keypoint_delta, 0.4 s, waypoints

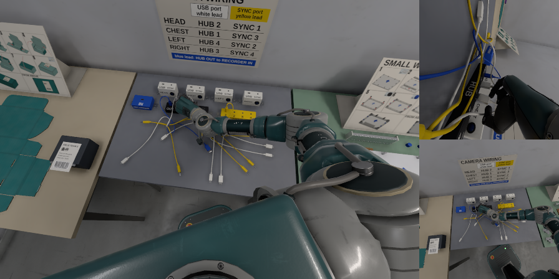R -100 684 501, 6 47 88, -99 -11 13, 9, tips 15 30 107, 18 63 109, 6 45 62, -10 43 56, -22 42 51. Base. Head -18 65. Camera 741, 0 91 41, 100 0 0

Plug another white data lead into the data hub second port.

R497491501499498501508501500t502501500i500500500m500499508r500498506l500498504 B500500500
